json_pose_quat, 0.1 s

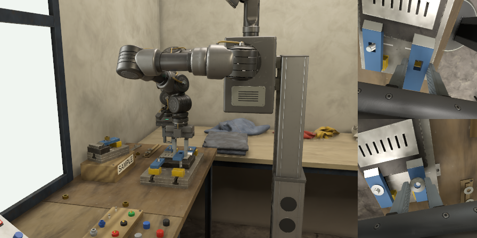R 419 -88 122, 0 0 -100, 100 0 0, 29. L 319 85 119, 0 0 -100, -100 2 0, 36. Base. Camera -6 1362 542, 24 -95 -21, -97 -25 -1
{"right": {"position": [0.419, -0.088, 0.122], "rotation": [0.001, -0.706, -0.708, 0.001], "gripper": 0.029}, "left": {"position": [0.319, 0.085, 0.119], "rotation": [0.002, -0.701, 0.713, 0.001], "gripper": 0.036}, "base": [0.000, 0.000, 0.000]}

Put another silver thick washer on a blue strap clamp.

{"right": {"position": [0.418, -0.088, 0.122], "rotation": [0.000, -0.706, -0.708, 0.000], "gripper": 0.000}, "left": {"position": [0.319, 0.085, 0.120], "rotation": [0.001, -0.705, 0.709, 0.000], "gripper": 0.000}}
